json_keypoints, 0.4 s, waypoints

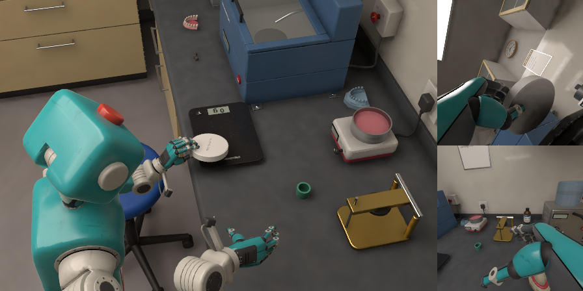R 325 -72 259, 24 81 -54, 97 -25 6, 63, tips 10 -8 81, 14 69 82, 3 70 83, -8 70 80, -19 69 68. L 284 296 63, 98 17 -5, -6 5 -100, 11, tips 13 -22 81, 13 -44 83, 1 -42 82, -8 -40 80, -18 -40 72. Camera 167 -522 1049, 14 63 -76, 98 -21 0
{"right": {"points": [295.9, -169.0, 323.3, 284.2, -61.6, 256.4, 364.9, -82.1, 261.4], "thumb": [9.8, -7.6, 81.3], "index": [13.9, 69.4, 82.1], "middle": [2.6, 69.8, 82.7], "ring": [-8.3, 70.1, 80.3], "little": [-18.6, 68.6, 67.6]}, "left": {"points": [165.7, 275.4, 69.4, 282.9, 296.3, 47.8, 284.8, 294.7, 78.7], "thumb": [13.1, -22.2, 80.6], "index": [13.4, -44.3, 82.9], "middle": [0.9, -41.9, 82.4], "ring": [-8.3, -39.9, 80.0], "little": [-18.4, -39.6, 72.1]}}

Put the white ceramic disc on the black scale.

{"right": {"points": [295.8, -168.7, 323.3, 284.2, -61.3, 256.4, 364.8, -81.8, 261.4]}, "left": {"points": [156.6, 308.1, 66.5, 271.7, 339.4, 49.9, 273.1, 338.5, 69.8], "thumb": [11.1, -54.2, 58.6], "index": [12.8, -19.5, 69.9], "middle": [3.4, -30.5, 76.3], "ring": [-7.8, -34.9, 78.2]}}
